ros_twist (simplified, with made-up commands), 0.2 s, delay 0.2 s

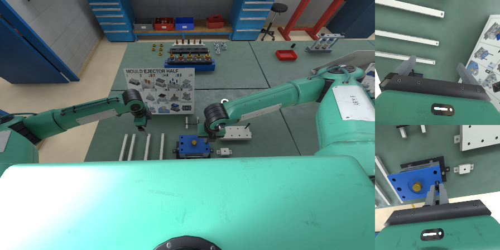R 350 -106 180, 0 0 -100, -1 -100 0, 10. L 466 213 138, 1 0 -100, 100 -1 1, 110. Base. Head -2 61. Camera 121 -1 749, 48 -1 -88, -3 -100 0

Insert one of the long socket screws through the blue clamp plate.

right_twist: {linear: {x: 0.003, y: -0.001, z: -0.025}, angular: {x: 0.00, y: 0.00, z: 0.00}}
right_gripper: {position: 0.000}
left_twist: {linear: {x: 0.000, y: 0.000, z: 0.000}, angular: {x: 0.00, y: 0.00, z: 0.00}}
left_gripper: {position: 0.110}
cmd_vel: {linear: {x: 0.000, y: 0.000}, angular: {z: 0.00}}
head: {pan: 0.00, tilt: 0.00}
